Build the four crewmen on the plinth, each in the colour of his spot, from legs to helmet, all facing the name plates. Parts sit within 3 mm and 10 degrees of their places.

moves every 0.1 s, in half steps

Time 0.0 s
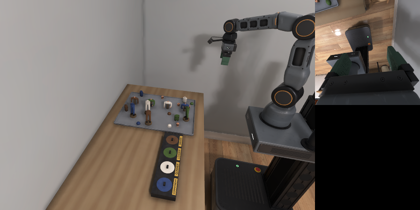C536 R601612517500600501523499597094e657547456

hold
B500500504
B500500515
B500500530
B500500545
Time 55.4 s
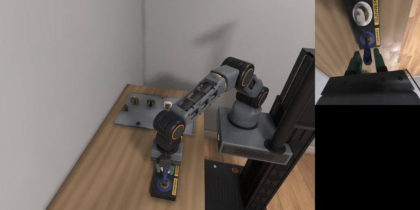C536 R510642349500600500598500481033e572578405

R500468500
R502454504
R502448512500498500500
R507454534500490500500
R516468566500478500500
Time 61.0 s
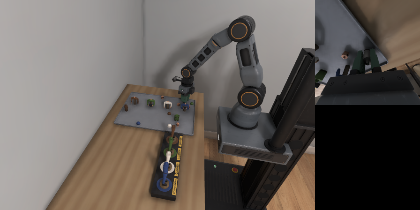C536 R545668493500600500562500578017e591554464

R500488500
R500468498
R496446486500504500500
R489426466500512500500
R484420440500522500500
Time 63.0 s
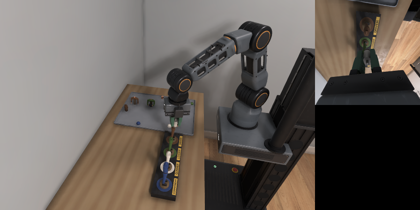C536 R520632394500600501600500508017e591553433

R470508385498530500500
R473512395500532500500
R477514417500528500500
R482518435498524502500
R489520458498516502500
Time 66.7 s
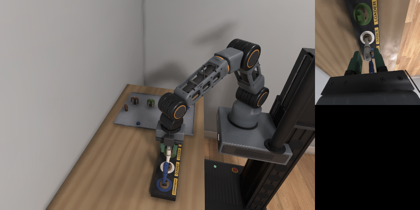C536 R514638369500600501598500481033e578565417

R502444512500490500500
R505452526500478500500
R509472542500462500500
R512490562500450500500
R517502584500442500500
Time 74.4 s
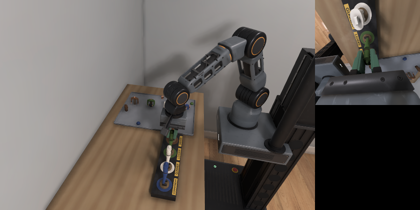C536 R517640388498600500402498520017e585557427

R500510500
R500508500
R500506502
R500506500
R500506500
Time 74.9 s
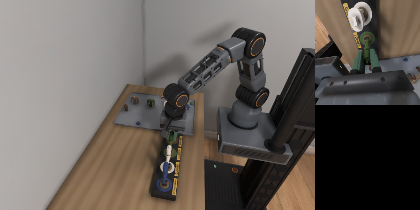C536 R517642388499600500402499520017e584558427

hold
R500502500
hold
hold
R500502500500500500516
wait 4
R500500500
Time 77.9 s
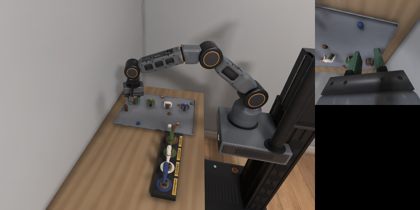C536 R471645452498599510402500481033e556577446

R439542582506486502500
R444542574504484502500
R456540559504486502500
R469536541504488502500
R481530523
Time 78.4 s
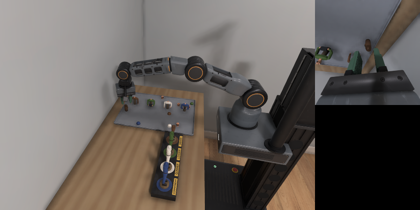C536 R459655469496599513405500469033e545597454

R490524508502498502500
R498516502
hold
hold
hold
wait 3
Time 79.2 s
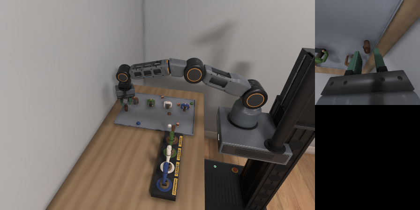C536 R458658469495599514405500469033e544600454

hold
R500510500500498500500
R500522500
R500528500500498500500
R500528500
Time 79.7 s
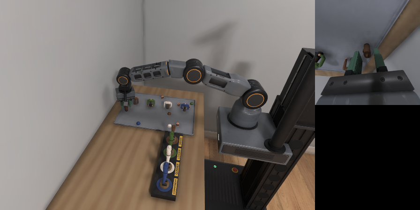C536 R458663469495599514405500467033e544601454

R502526500
R500522500
R500514500
R500508500
R500504500
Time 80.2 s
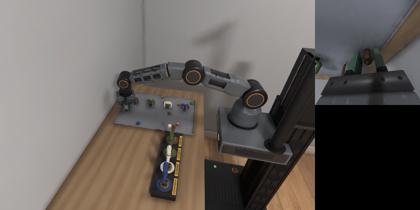C536 R458667469495599514405500467033e544602454

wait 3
R500498500500500500467
hold
R500500500
hold
hold
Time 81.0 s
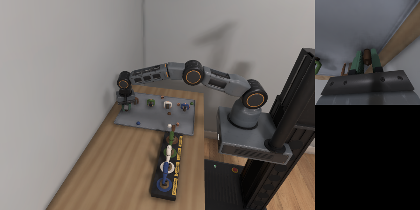C536 R458667469495599514405500467018e544602454

hold
hold
hold
R500490498
R502470498
R516450485500506500500
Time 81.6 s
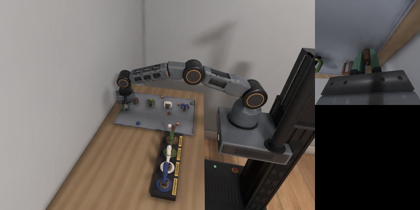C536 R458664469495599514405500467017e544601454

R537438465500512500500
R554434444500516500500
R568440432500518500500
R576448426498520498500
R580454421498518498500
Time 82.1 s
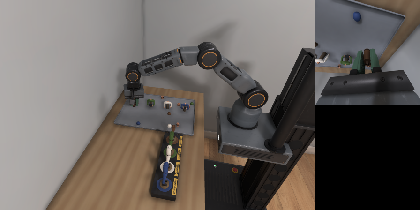C536 R474648454496599514402499482017e557576447

R581460417500516498500
R581464417500516498500
R581468417500516498500
R583470415500518498500
R583472415498518498500
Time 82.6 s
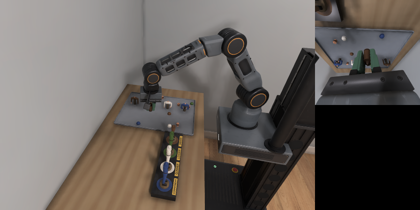C536 R497639431498599515400499498017e575560439

R583476417498518498500
R580482421500518498500
R570488428500518498500
R556496440500518498500
R545504455498514500500
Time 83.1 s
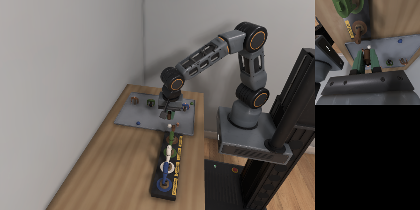C536 R517634411501599515401499515017e588554434

R529512469498510500500
R512516486
R502514496
R500506500
hold
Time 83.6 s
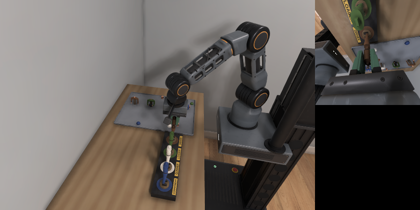C536 R521637407502599514402499519017e589554433

hold
hold
R500500500
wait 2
R500506500
R500510500
R500512500
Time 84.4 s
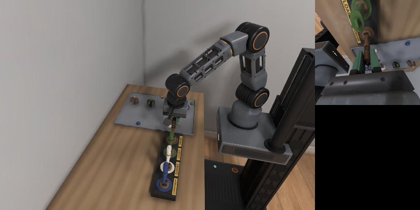C536 R521639407502599514402499519017e589554433

R500512502
R500512502
R500510500
R500508500
R500506500
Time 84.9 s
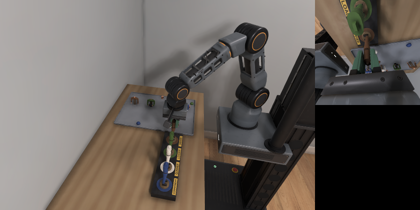C536 R521642407502599514402499519017e588554433

R500506500
R502506500
hold
R500502500
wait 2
R500502500500500500540
R500502500500500500540
R500502500500500500540
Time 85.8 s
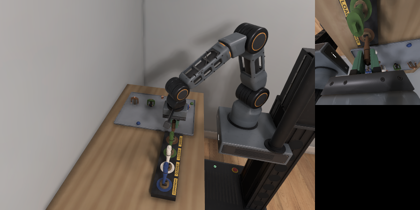C536 R521642407502599514402499519017e588554432

R500502500500500500540
R500502500500500500540
R500500500500500500538
hold
hold
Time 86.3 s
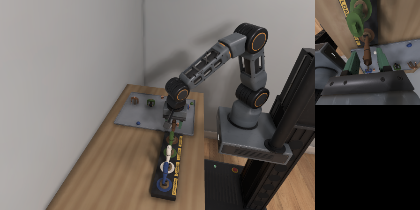C536 R521642407502599514402499519050e588554432

hold
hold
R500496502
R500482500
R500464500
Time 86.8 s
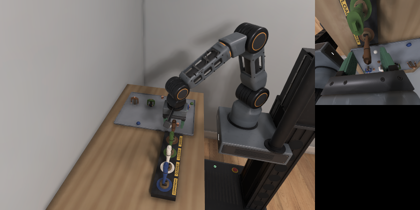C536 R521641407502599514402499519061e588554433

R502450504
R504444512
R511456534498500500500
R520474559494500500500
R529494583494500500500
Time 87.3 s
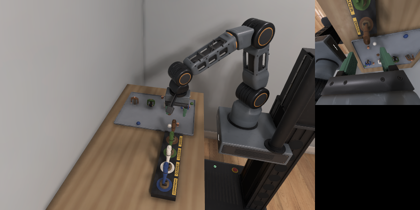C536 R523629415501599512402499519061e596550438

R533510597494500500500
R535524603494502502500
R537532603496502502500
R537536601496500500500
R535540599
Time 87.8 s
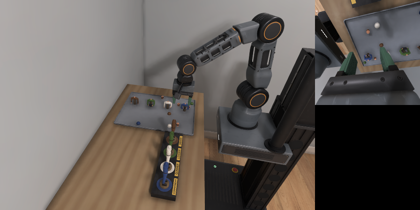C536 R533636442501600506402499520061e608548446

R533546597496500500500
R533548593496500502500
R529548585496500502500
R524546571496500500500
R520544553
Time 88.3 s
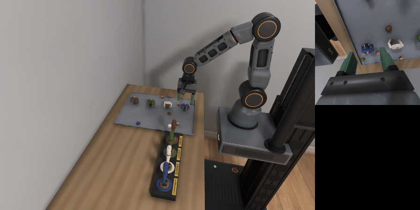C536 R541648466500600501402500520061e607548450

R513538536500500500500
R507530518
R500520506500500500500
R500510500
hold
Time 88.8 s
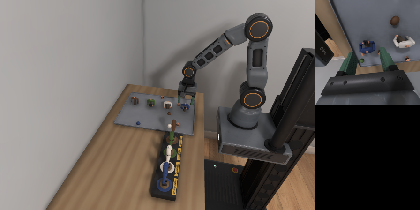C536 R543655471500600500402500520061e602549452

hold
hold
hold
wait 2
R500510500
R500518500
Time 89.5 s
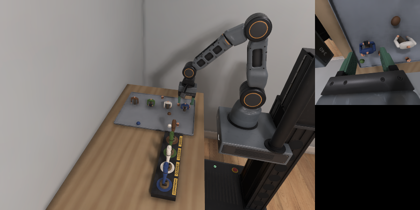C536 R543657471500600501402500520061e602549452

R498522500
R500522500
R500520500
R500516500
R500512500
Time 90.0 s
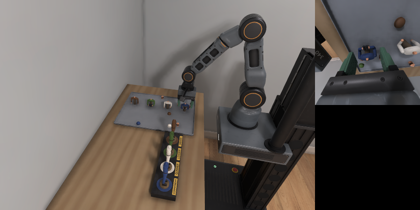C536 R543662471500600501402500520061e597550454

hold
R500502500
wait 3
R500500500500500500460
R500500500500500500460
R500500500500500500460
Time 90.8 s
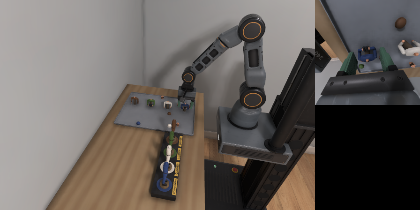C536 R543663471500600501402500520055e597550454

R500500500500500500460
R500500500500500500460
R500500500500500500490
R500488500500500500490
R500470500500500500490
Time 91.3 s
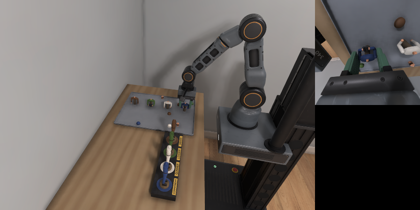C536 R543661471500600501402500520045e597550454

R500444498
R498416494500498500500
R493404478500488500500
R484402452500474500500
R478410429500462500500
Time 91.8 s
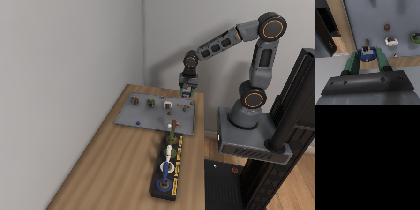C536 R541637464499600501400499506045e612547448

R475426411498458498500
R471440399498456498500
R469452393498458500500
R468460387498460500500
R468468385498464500500
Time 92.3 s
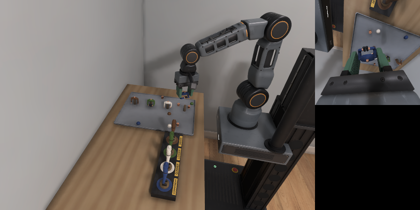C536 R533622435499600501405500468045e614547446

R466474383498464500500
R466480383500464500500
R466484383500466500500
R466488381498466500500
R466492379498464500500
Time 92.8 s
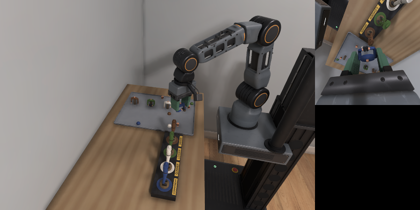C536 R524616403499600501421500439045e601549439

R466496379498464500500
R466500379498462500500
R466504381500462500500
R466508381500460500500
R466512381498456500500
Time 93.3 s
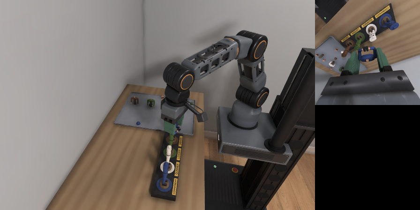C536 R515616370499600501449501414045e584559422

R470518391498454500500
R473524403498454500500
R480532427498464500500
R486540452500476500500
R493548476500486500500
